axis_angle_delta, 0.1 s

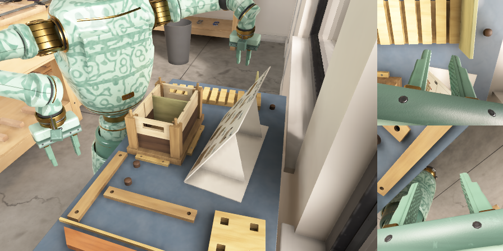R 421 -362 155, 0 -1 -100, -1 -100 1, 56. L 438 393 224, -9 19 -98, 93 37 -1, 27. Base. Camera 1066 -485 682, -59 54 -60, 67 74 0

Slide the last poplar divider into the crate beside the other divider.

right position: 0.0 0.0 0.0
left position: 0.5 5.6 -1.0; rotation: 0.05 -0.01 1.00 10.3
base: 0.0 0.0 0.0
